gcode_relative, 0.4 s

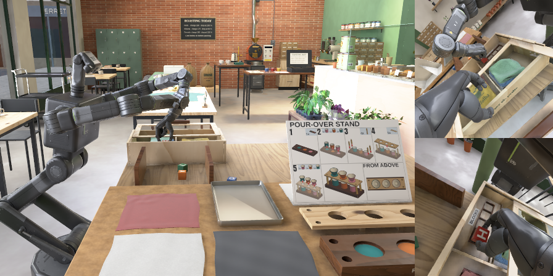R 495 17 904, 17 -18 -97, -98 -15 -15, 17, tips 16 25 124, 16 70 125, 6 45 63, -10 43 56, -22 42 50. L 517 291 1001, 0 0 -100, 1 100 0, 50, tips 15 -14 124, 23 -79 125, 6 -79 125, -10 -40 66, -21 -39 60. Base. Camera 899 -1699 1391, -11 96 -26, 99 11 0

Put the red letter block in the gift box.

T1 G91 G1 X0.8 Y-0.3 Z-8.7 A0.0 B0.0 C0.0 S1.8
